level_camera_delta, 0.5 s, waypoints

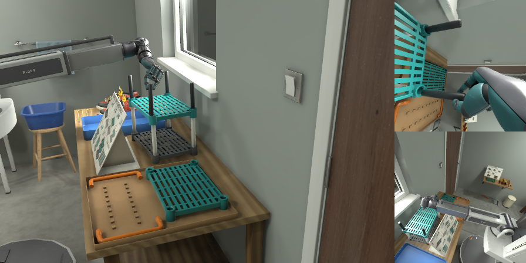R -210 376 1533, -26 73 -64, 90 -5 -42, 0, tips 15 35 122, 15 65 123, 7 33 73, -8 29 66, -17 31 59. Base. Camera 738, -1 36 93, 100 2 0

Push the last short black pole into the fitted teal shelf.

R501494500500500500501t502509497i501494499m500500500r500500499l501500501 B500500500
